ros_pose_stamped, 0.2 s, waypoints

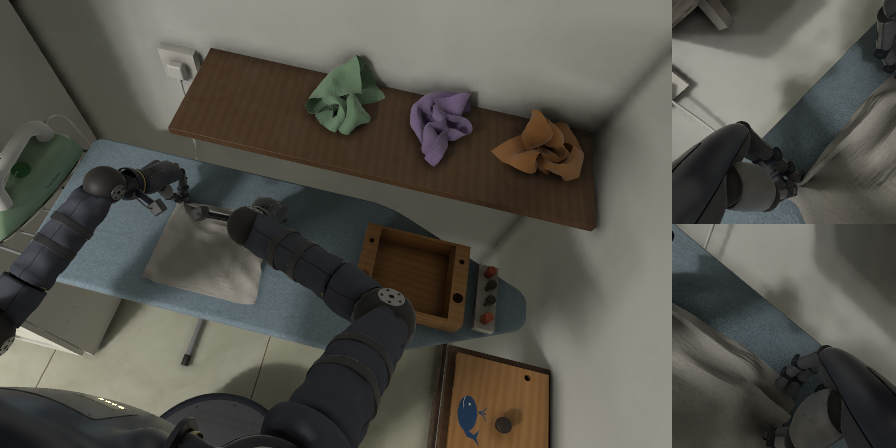R 560 -44 896, -5 0 -100, 100 0 -5, 40, tips 15 19 125, 24 75 125, 6 74 125, -10 40 66, -21 39 59. L 593 163 906, 6 -8 -99, -95 30 -9, 0, tips 14 -40 125, 24 -49 125, 5 -49 126, -10 -43 56, -22 -42 51. Base. Camera 120 -253 1833, 47 5 -88, 22 -97 7
right_pose: {position: {x: 0.5605, y: -0.0438, z: 0.8958}, orientation: {x: -0.705, y: -0.708, z: 0.019, w: 0.019}}
right_gripper: {position: 0.0401}
right_thumb: {thumb_x: 0.0152, thumb_y: 0.0194, thumb_z: 0.1246}
right_index: {index_x: 0.0237, index_y: 0.0747, index_z: 0.1253}
right_middle: {middle_x: 0.0062, middle_y: 0.0741, middle_z: 0.1250}
right_ring: {ring_x: -0.0097, ring_y: 0.0404, ring_z: 0.0660}
right_little: {little_x: -0.0213, little_y: 0.0387, little_z: 0.0593}
left_pose: {position: {x: 0.5928, y: 0.1633, z: 0.9056}, orientation: {x: -0.588, y: 0.807, z: -0.052, w: 0.002}}
left_gripper: {position: 0.0000}
left_thumb: {thumb_x: 0.0140, thumb_y: -0.0402, thumb_z: 0.1253}
left_index: {index_x: 0.0244, index_y: -0.0492, index_z: 0.1254}
left_middle: {middle_x: 0.0051, middle_y: -0.0491, middle_z: 0.1255}
left_ring: {ring_x: -0.0100, ring_y: -0.0431, ring_z: 0.0559}
left_little: {little_x: -0.0219, little_y: -0.0421, little_z: 0.0513}
base: {forward: 0.0000, left: 0.0000, turn_left: 0.000}

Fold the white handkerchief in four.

right_pose: {position: {x: 0.5504, y: -0.0444, z: 0.8947}, orientation: {x: -0.706, y: -0.708, z: 0.021, w: 0.020}}
right_thumb: {thumb_x: 0.0152, thumb_y: 0.0189, thumb_z: 0.1246}
right_index: {index_x: 0.0236, index_y: 0.0748, index_z: 0.1254}
right_middle: {middle_x: 0.0062, middle_y: 0.0738, middle_z: 0.1256}
right_ring: {ring_x: -0.0098, ring_y: 0.0406, ring_z: 0.0657}
right_little: {little_x: -0.0211, little_y: 0.0387, little_z: 0.0593}
left_pose: {position: {x: 0.5929, y: 0.1634, z: 0.9057}, orientation: {x: -0.588, y: 0.807, z: -0.052, w: 0.002}}
left_thumb: {thumb_x: 0.0190, thumb_y: -0.0725, thumb_z: 0.1100}
left_index: {index_x: 0.0194, index_y: -0.0349, index_z: 0.1182}
left_middle: {middle_x: 0.0049, middle_y: -0.0354, middle_z: 0.1174}
left_ring: {ring_x: -0.0104, ring_y: -0.0427, ring_z: 0.0558}
left_little: {little_x: -0.0213, little_y: -0.0412, little_z: 0.0518}
